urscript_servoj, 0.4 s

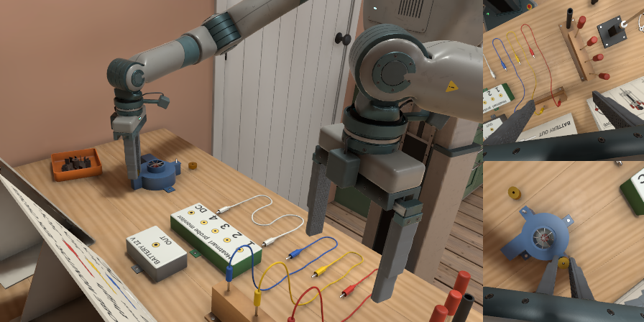R joints 53 22 -59 59 53 -84 60, 710 -227 852, 0 0 -100, 49 87 0, 23. L joints 50 57 -48 100 70 -99 33, 579 428 1036, 0 0 -100, 0 100 0, 128. Torso joints 887. Base. Camera 915 746 1396, -42 -78 -46, -89 45 5
servoj([0.9198, 0.3787, -1.0320, 1.0352, 0.9316, -1.4672, 1.0404]) # right
rq_move(209) # right
servoj([0.8670, 0.9937, -0.8407, 1.7399, 1.2291, -1.7318, 0.5814]) # left
rq_move(0) # left
set_torso([0.887])
set_base([0.000, 0.000, 0.0000])

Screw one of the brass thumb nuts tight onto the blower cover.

servoj([0.8529, 0.3329, -0.8502, 1.0353, 0.7883, -1.5403, 2.1081]) # right
rq_move(255) # right
set_base([0.000, 0.000, -0.0001])
